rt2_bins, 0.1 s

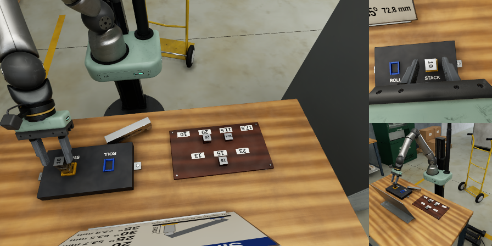R 589 -69 924, 53 0 -85, 0 -100 0, 48. Camera 855 223 1446, -54 7 -84, 12 99 1

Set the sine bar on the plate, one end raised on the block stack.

0 125 130 136 128 128 126 144
